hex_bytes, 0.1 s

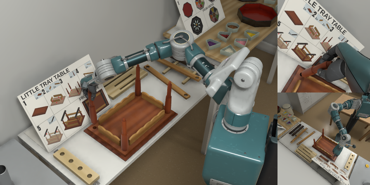R -213 1080 1191, 1 100 0, -75 0 66, 13, tips 15 32 125, 21 59 126, 4 59 125, -10 40 66, -21 39 60. Base. Camera 1308, 0 66 75, 100 -1 0

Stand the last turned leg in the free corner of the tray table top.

7FE7FD823800800800FFF800800800800800800800800800800800800800800800800800800
